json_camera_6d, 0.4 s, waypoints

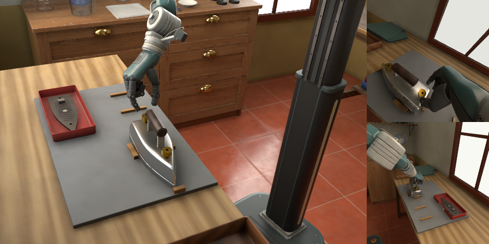R -102 -49 1038, 13 94 32, -81 29 -51, 22, tips 15 21 124, 15 72 125, 7 43 74, -10 40 66, -22 39 60. Base. Camera 669, 5 -83 -55
{"arm": {"position": [-0.102, -0.049, 1.038], "rotation": [0.576, 0.191, -0.795, -0.807, 0.290, -0.515], "gripper": 0.022, "thumb": [0.015, 0.021, 0.124], "index": [0.015, 0.072, 0.125], "middle": [0.007, 0.043, 0.074], "ring": [-0.010, 0.040, 0.066], "little": [-0.022, 0.039, 0.060]}, "base": [0.000, 0.000, 0.000]}

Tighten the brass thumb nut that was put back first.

{"arm": {"position": [-0.101, -0.037, 1.044], "rotation": [0.506, 0.212, -0.836, -0.855, 0.249, -0.455], "gripper": 0.015, "thumb": [0.015, 0.024, 0.124], "index": [0.015, 0.069, 0.125], "middle": [0.007, 0.044, 0.073], "ring": [-0.011, 0.040, 0.066], "little": [-0.021, 0.039, 0.060]}, "base": [0.000, 0.000, 0.000]}
